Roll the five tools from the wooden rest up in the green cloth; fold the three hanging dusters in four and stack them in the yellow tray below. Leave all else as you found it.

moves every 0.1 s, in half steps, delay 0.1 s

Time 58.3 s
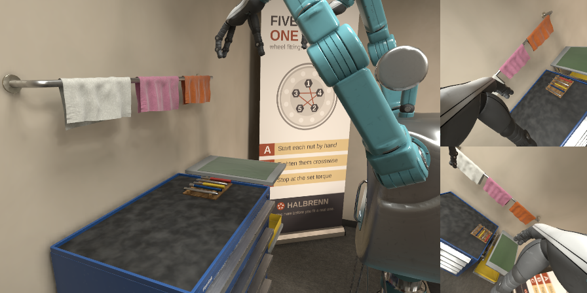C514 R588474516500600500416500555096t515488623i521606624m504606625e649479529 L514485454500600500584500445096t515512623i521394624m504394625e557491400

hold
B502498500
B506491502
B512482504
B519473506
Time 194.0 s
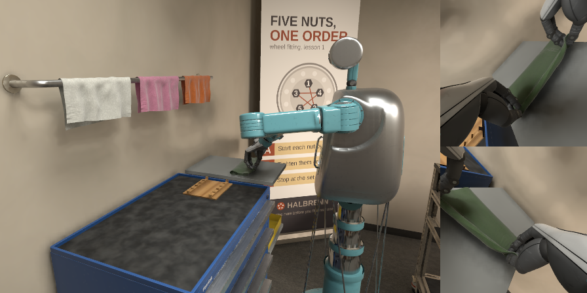C514 R555607629501600500405501532000t517546621i521559624m504556623e635561668 L539607580500600499587500451000t516458623i522446624m505448623e529544504

R507504497501500506500 L505506498504500505500
R511506495501500506500m500495498 L507506497504502505500
R511506495502502505500 L505506498504502505500
R511506495502502505500 L506506499502500505500
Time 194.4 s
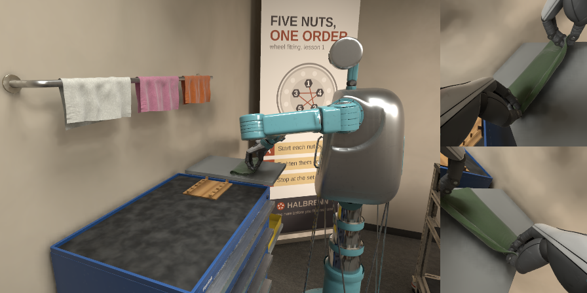C514 R556608628497600501405497532000t517546621i521559624m504555623e637562668 L540608580497600502587504450000t516458623i522446624m505448623e529545503

R509506496502500505500 L506506499502500505500
R507504497i499484494 L506506499
R505502498 L504504498501500502500
Rt501517492
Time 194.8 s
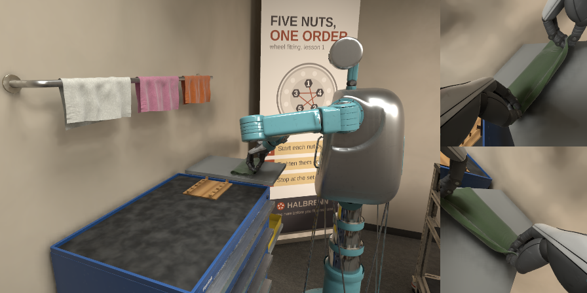C514 R558609628494600502406494532000t517545621i521558624m504555623e639563668 L541609580494600503587507450000t516458623i522446624m505448623e529546504

hold
Rm500495498
hold
hold
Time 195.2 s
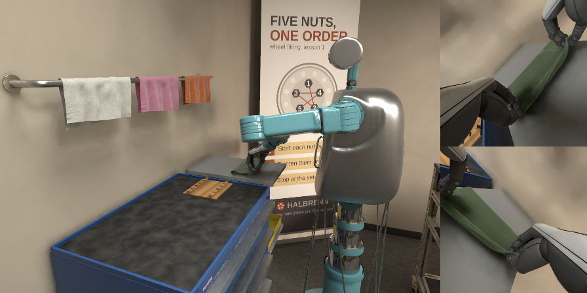C514 R558609628494600502406494532000t517545621i521558625m504555624e639563668 L541609580494600503587507450000t516458623i522446624m505448623e529546504

Rt501515493i499486494m501496498 Lt502480491i498513494m500504498
Rt500500499i500498498m500507500 Lt501494497i498502498m499495500
R498500501t499477503i501515501m500520502 Lt500513501i499488501m499484502
Rt499468504i501523501m500525502 Lt500523502i499482501m500479502
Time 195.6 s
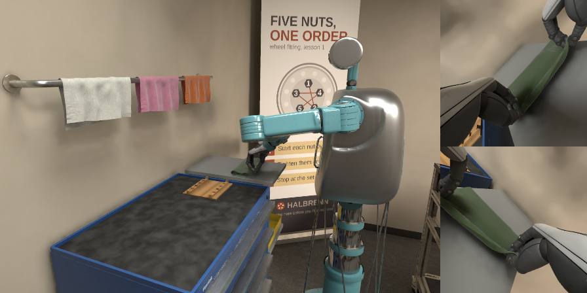C514 R558609628494600502406494532004t516542621i521560624m504562624e639563668 L541609580494600503587507450000t515458622i521443624m504443624e529546504

Rt499467503i500524501m500520501 Lt500526502i500480501m500482501
Rt499481500i500513500m500511500 Lt500515501i500489500m500491500
Rt500493500i500504500 Li500496500
hold
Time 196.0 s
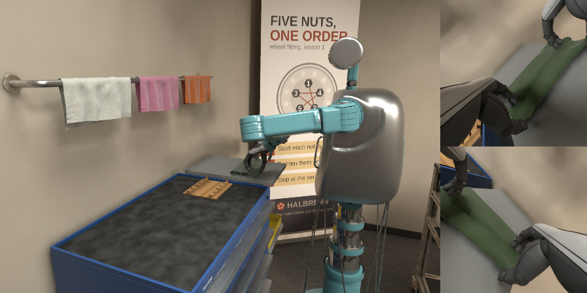C514 R558609628494600502406494532056t515511624i521583625m504582625e639563668 L541609580494600503587507450041t515481624i521425625m504426625e529546504

hold
hold
hold
hold
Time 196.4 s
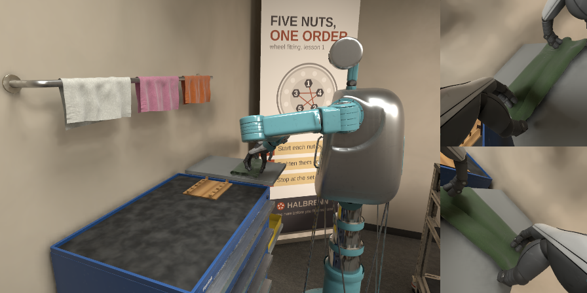C514 R558609628494600502406494532056t515511625i521582625m504582625e639563668 L541609580494600503587507450041t515481624i521425625m504426625e529546504

L498500501
R498500501
hold
R497498499
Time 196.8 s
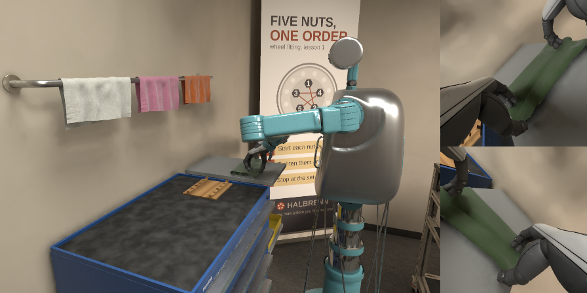C514 R557609628494600502406494532056t515511625i521582625m504582625e639563668 L541609580494600503587507450041t515481624i521425625m504426625e529546504

R497498499
L501500502
R498500501
R498500501
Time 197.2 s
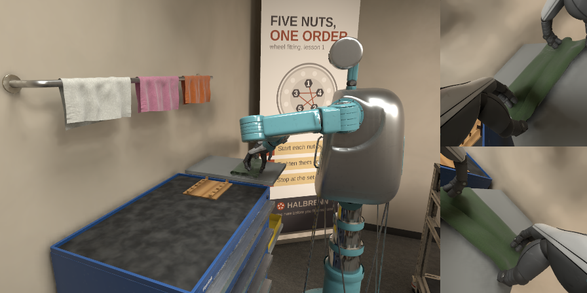C514 R557609628494600502406494532056t515511625i521582625m504582625e638563668 L541609580494600503587507450041t515481624i521425625m504426625e529546504

R498500501 L498500501
R498498501
hold
R498500501
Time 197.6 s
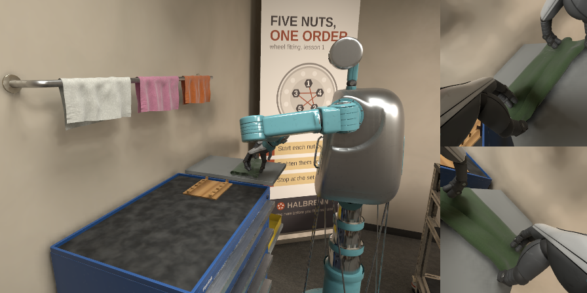C514 R557608628494600502406494532056t515511625i521582625m504582625e638563668 L541609580494600503587507450041t515481624i521425625m504426625e529546504

R498500501
hold
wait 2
R498500501 L498500501
R497502503499500498500 L498502501499500498500
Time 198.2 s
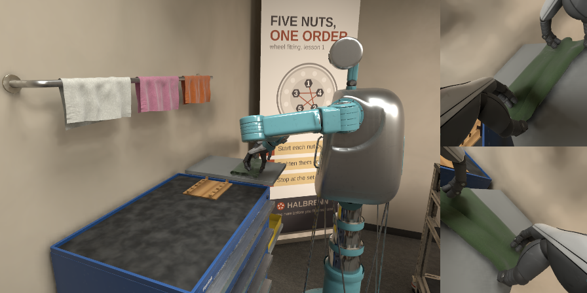C514 R556608628494600502406494532056t515511625i521582625m504582625e638563668 L541609580494600503587507450041t515481624i521425625m504426625e529546504

R494502507498502496500 L496502500498500495500
R493504510498502495500 L496504500497500493500
R493504510498502495500 L493504499497498493500e499492498
R494506507498500495500 L495506498498498495500
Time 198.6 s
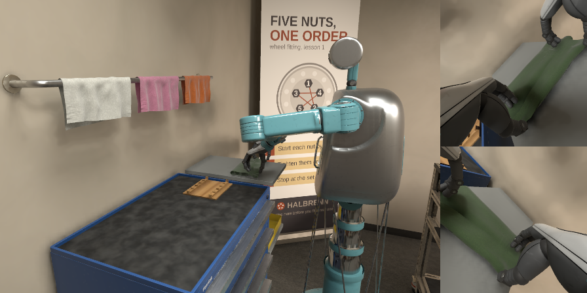C514 R555609630498600501406498533056t515511625i521582625m504582625e637563668 L540610580498600501587502451041t515481624i521425625m504426625e529546504

R497510503 L497508499498500496500
R501512502 L502510499
R504512498 L504508498
R505512498 L504508498
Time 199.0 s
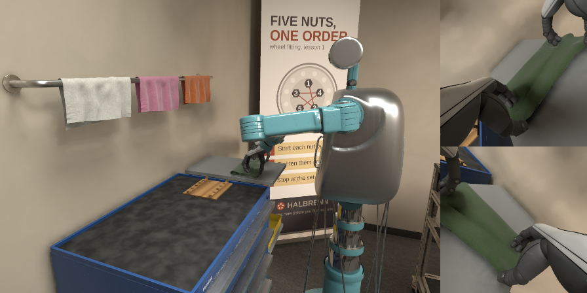C514 R555611630499600500406499533056t515511625i521582625m504582625e637563667 L540612580500600501587500451041t515481624i521425625m504426625e529546504

R509508496 L507506497
R513504494 L509504496
R515502493 L511502495
R516502493 L511500495
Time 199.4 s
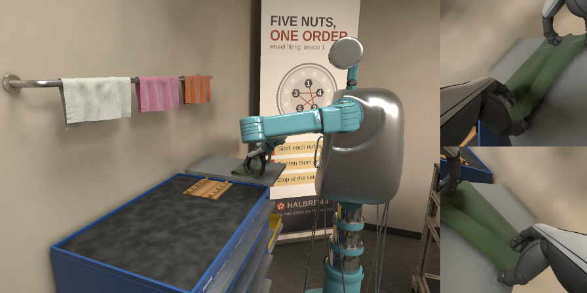C514 R557612629499600500406499533056t515511625i521583626m504582625e639564667 L542613579500600501587500451041t515481624i521425625m504426625e529547504

R518502492 L513500494
R518502492 L513502494
R516500493i500499500 L513502494
R516500493t500504500i500497500m500497500 L513502494t500496500i500502500m500502500
